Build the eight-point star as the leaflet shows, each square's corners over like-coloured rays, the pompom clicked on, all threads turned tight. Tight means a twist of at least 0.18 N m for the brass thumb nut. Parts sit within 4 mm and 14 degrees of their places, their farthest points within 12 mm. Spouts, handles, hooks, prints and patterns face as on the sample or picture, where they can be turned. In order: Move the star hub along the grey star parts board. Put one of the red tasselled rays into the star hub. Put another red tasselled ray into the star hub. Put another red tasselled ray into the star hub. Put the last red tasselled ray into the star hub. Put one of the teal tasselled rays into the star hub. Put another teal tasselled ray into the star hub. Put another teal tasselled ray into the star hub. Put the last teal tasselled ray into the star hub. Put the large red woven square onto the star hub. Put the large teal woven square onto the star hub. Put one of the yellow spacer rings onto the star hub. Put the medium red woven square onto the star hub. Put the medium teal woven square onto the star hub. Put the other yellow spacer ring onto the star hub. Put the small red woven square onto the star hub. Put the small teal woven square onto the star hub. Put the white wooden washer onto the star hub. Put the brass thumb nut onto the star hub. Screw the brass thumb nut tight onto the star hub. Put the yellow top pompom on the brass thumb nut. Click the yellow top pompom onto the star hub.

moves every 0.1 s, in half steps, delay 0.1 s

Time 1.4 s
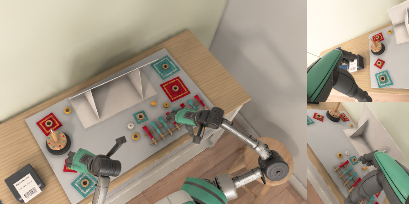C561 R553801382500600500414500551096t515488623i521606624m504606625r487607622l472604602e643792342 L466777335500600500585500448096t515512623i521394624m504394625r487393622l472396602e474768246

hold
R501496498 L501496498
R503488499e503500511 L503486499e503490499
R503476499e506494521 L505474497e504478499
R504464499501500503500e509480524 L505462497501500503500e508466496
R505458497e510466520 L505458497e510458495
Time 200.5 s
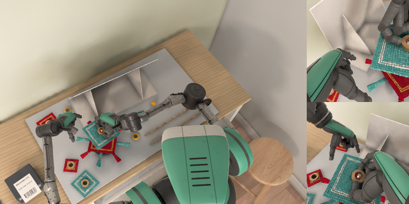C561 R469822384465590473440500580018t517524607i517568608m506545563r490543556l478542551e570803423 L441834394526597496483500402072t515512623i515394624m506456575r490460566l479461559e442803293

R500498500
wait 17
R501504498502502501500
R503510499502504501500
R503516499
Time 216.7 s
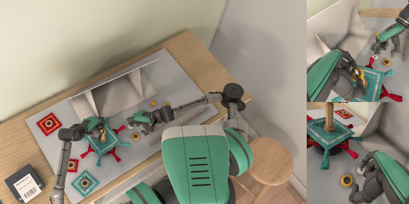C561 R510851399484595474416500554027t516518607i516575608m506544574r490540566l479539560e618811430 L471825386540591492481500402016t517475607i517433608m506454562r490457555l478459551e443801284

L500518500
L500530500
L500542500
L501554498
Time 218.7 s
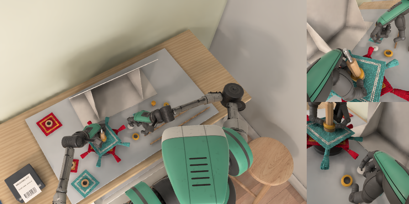C561 R510851399484595474416500554027t516518607i516575608m506544574r490540566l479539560e618811430 L471843386540591492481500402019t518477606i517431607m506454562r490457555l478459551e443805282

L473446506500498500500m500502506r500501502l501503503
L457434510500496500500t500502500i500497500m500502507r500501505l501502505
L436452516500486500500t500501500i500498500m500501507r500501504e496484513
L416480522499476502500m500500506r500502506
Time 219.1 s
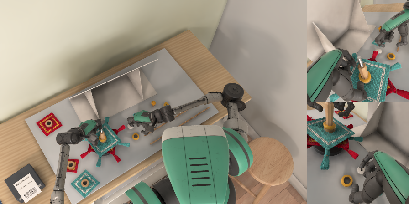C561 R510851399484595474416500554027t516518607i516575608m506544574r490540566l479539560e618811430 L467836386540591493482500402025t517481606i517426607m506456566r490458557l479461553e443803284

L395508528499468502500t499501500r500501505l500500502
L379522531499462502500r500501505
L373532531499458502500m500500501r500500502l500500502
L373532531499456502500r500500501
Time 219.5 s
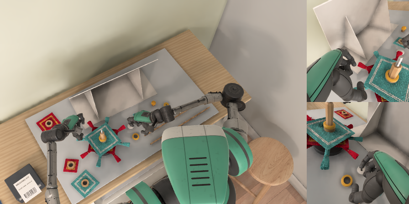C561 R510851399484595474416500554027t516518607i516575608m506544574r490540566l479539560e618811430 L446833393540592501503499400027t516482606i517424607m506457573r490460565l479461557e442803287

L372530533501456503500l500500502
L374530534501456504500e497500543
L376530534499456504500
L381530532499458504500
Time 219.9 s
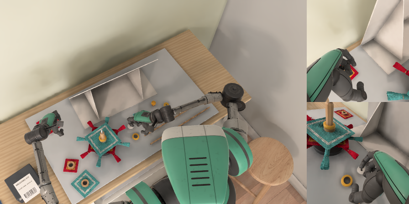C561 R510851399484595474416500554027t516518607i516575608m506544574r490540566l479539560e618811430 L420839400538592512533499406027t516482606i517424607m506457574r490460566l478461559e442804294

L405534529501466503500
L433538525501476504500
L469538520499486504500
L492532512499492502500
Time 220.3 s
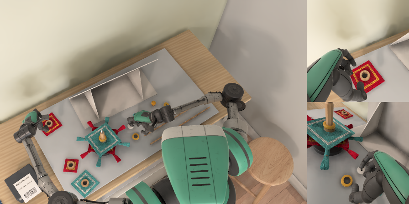C561 R509851399484595474416500554027t516518607i516575608m506544574r490540566l479539560e618811430 L400846407534592520554499416027t516482606i517424607m506457574r490460566l478461559e443806306

L503518505
hold
hold
L500500500
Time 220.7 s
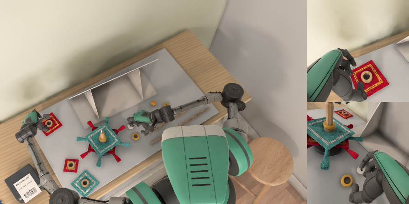C561 R510851399484595474416500554027t516518607i516575608m506544574r490540566l479539560e618811430 L399850408532592521557499418027t516482606i517424607m506457574r490460566l478461559e443807307

hold
L502502501
L505510504502500501500
L510520509
L514532515
L517540518502502501500
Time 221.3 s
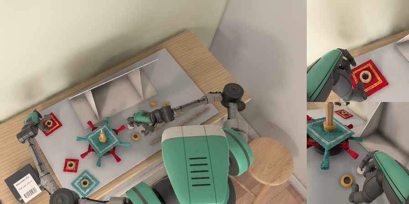C561 R510851399484595474416500554027t516518607i516575608m506544574r490540566l479539560e618811430 L399852409532592522557500418027t516482606i517424607m506457574r490460566l478461559e443808307

L515538513
L508528507t501498500i500503500
L503520503t501496500i500505500
L500516500t501496500
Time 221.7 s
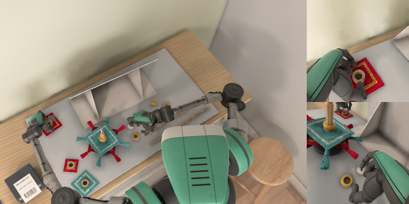C561 R510851399484595474416500554027t516518607i516575608m506544574r490540566l479539560e618811430 L402860412532592522557500418026t516482606i517425607m506457574r490460566l478461559e444811309

L500510500t500497500i500505500
Lt500498500i500505500
Lt500498500i501505500
Lt500496500i500499500
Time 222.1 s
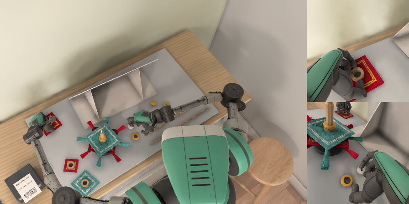C561 R510851399484595474416500554027t516518607i516575608m506544574r490540566l479539560e618811430 L403862412532592523557501418019t517478606i517431608m506457574r490460566l478461559e444812309

Lt500499500i501502499
Lt500495498i501506497m500500498r500500498l501500498
Lt500491498i501511496m500500497r500500497
Lt500491497i501511496m500500497l501499497
Lt501490497i502512496m500500497r500500497
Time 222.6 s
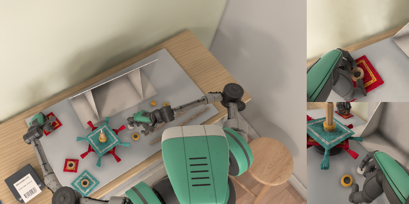C561 R510851399484595474416500554027t516518607i516575608m506544574r490540566l479539560e618811430 L403862412532592522557500418017t517476606i517432607m506457572r490460564l479461557e444812309

Lm500500497r500500497l500500498
L500498500m500500497l500500498
L500486500m500500497r500500497l500500498
L501468498t500491497i502510496m500500497l500499498
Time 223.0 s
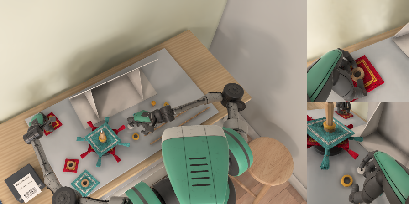C561 R510851399484595474416500554027t516518607i516575608m506544574r490540566l479539560e618811430 L403862412532592522557501418017t517476606i517432608m506457568r491460561l479460555e444812309

L506442489500504500500t499495498i501507497m500500497r499499497l500499498e493474481
L515424473500512500500t499496498i500506498m500500497l500499498e489466467
L531418449500522500500m500499498l500499498
L546426426501532498500t500495498i501507497r500499499
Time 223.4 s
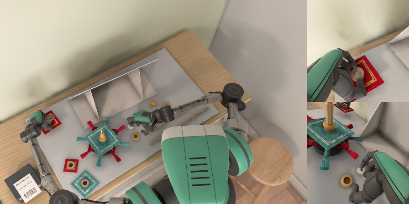C561 R510851399484595474416500554027t516518607i516575608m506544574r490540566l479539560e618811430 L404850408533592521552501415017t517476607i517432608m506456564r490459557l478459552e443808306

L558426415501540498500t500494498i502508497m500499499
L568424418499544497500t500493497i502510496r500499499
L580420439499546497500t500491497r500499499
L592418462499548497500t500490496i501512495
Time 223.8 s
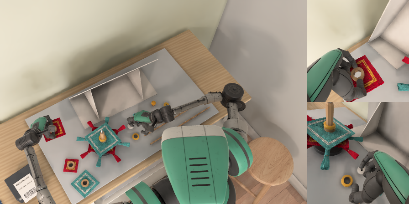C561 R509851399484595474416500554027t516518607i516575608m506544574r490540566l479539560e618811430 L417835392537592511528501404018t517476607i518432608m506455563r490458556l478459551e442803290

L602418490501548498500r500499499
L607422513499546497500i502512495e497482529
L612428525499542497500e495480542
L612434525499538497500
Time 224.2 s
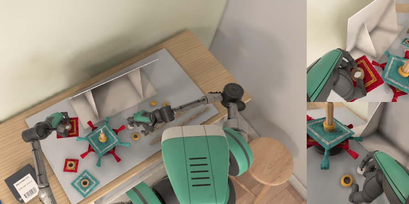C561 R509851399484595474416500554027t516518607i516575608m506544574r490540566l479539560e618811430 L437819390539592499496500400018t517476607i517432608m506455563r490457556l478459551e442800289

L604452510501528498500t500491496i502511495
L595464496500518500500t500490496i502512495
L590482480500508500500t500491496i502511495
L586490473t500490496i502512495
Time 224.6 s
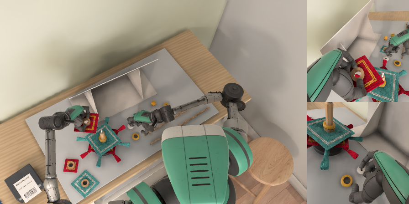C561 R509851400484595474416500554027t516518607i516575608m506544574r490540566l479539560e618811430 L458810390537592491479500402018t517476607i517432608m506455563r490457556l478459551e442798294

L569504473
L550516482
L528526490
L512530495t500493497i502509496
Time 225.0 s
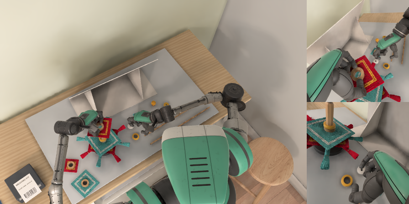C561 R510851399484595474416500554027t516518607i516575608m506544574r490540566l479539560e618811430 L471812386538592492478500402018t517476607i517432608m506455563r490457556l478459551e442798289

L503534499t499496498i501506497
L501534498
L501532498i501506498
L500526500t500496498
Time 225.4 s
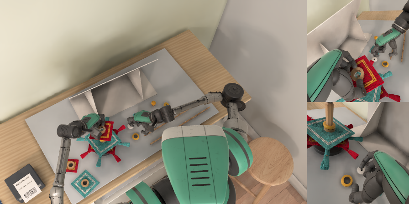C561 R510851399484595474416500554027t516518607i516575608m506544574r490540566l479539560e618811430 L472819385538592492478500402018t517476607i517432608m506455563r490457556l478459551e442800286

L500516500
hold
hold
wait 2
L500504500e501494498
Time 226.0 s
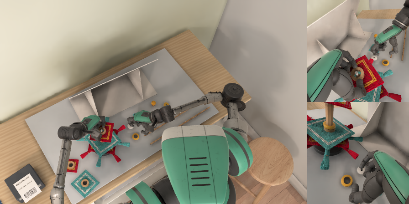C561 R510851399484595474416500554027t516518607i516575608m506544574r490540566l479539560e618811430 L472822385538592492478500402018t517476607i517431608m506455563r490457556l478459551e442801285

L498510499
L498514499
L500518500
L502522501
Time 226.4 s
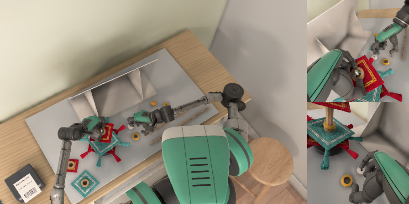C561 R510851399484595474416500554027t516518607i516575608m506544574r490540566l479539560e618811430 L471824385538592492478500402018t517476607i517431608m506455563r490457556l478459551e443800285

L501526498
L501542498
L501554498
L501554498
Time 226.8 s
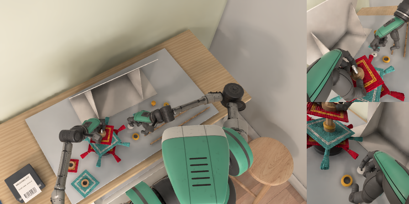C561 R510851399484595474416500554027t516518607i516575608m506544574r490540566l479539560e618811430 L471831385538592491478500402018t517476606i517431608m506455563r490457556l478459551e443802284

L500542500i501507497
L501528498t500495498i501508497
L501516498t500496498i501507497
L501508498t500497499
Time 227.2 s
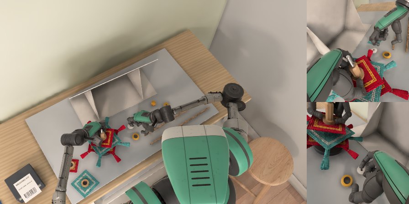C561 R509851399484595474416500554027t516518607i516575608m506544574r490540566l479539560e618811430 L471839385538592492478500402018t517476606i517431608m506455563r490457556l478459551e443804283

Lt500496498i501508497
Lt500497499i501507498
Lt500495498i501508497
Lt500494498i501509497
Lt501493497i502511496e501512503
L500500500t501491497e501524503
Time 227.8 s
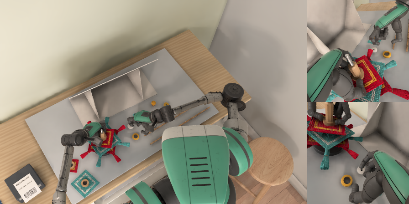C561 R510851399484595474416500554027t516518607i516575608m506544574r490540566l479539560e618811430 L472840385538592492478500402018t517476606i517431608m506455563r490457556l478459551e443804283

Lt501490497i502513495e503532503
Le506540506
L503500499e508544507
Lt500493497i501509496e510548509
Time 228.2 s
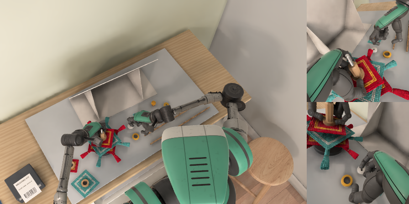C561 R510851399484595474416500554027t516518607i516575608m506544574r490540566l479539560e618811430 L471840385538592492478500402017t517476607i517432608m506455563r490457556l478459551e444810283

Lt500495498i501508497e511550512
Lt500494497i502509496e515556517
L503500499t500492497i502510496e519562521
Lt500491497i502511495e523566526
